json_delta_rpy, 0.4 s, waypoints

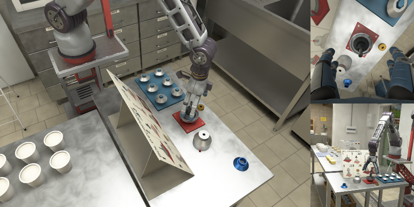R 700 324 975, 1 0 -100, -52 85 -1, 126, tips 18 -75 147, 18 74 146, -18 74 147, -18 -74 147. Base. Camera 1150 -108 1657, -58 32 -75, 49 87 -1

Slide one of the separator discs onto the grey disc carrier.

{"arm": {"position": {"x": 5.6, "y": -0.8, "z": 14.8}, "rotation": {"roll": 0.3, "pitch": 0.4, "yaw": -0.5}, "thumb": {"thumb_x": 0.0, "thumb_y": 0.0, "thumb_z": -0.1}, "index": {"index_x": 0.0, "index_y": 0.4, "index_z": -0.1}, "middle": {"middle_x": 0.0, "middle_y": 0.1, "middle_z": -0.3}, "ring": {"ring_x": 0.0, "ring_y": 0.4, "ring_z": 0.0}}, "base": {"forward": 0.0, "left": -0.5, "turn_left": 0.0}}
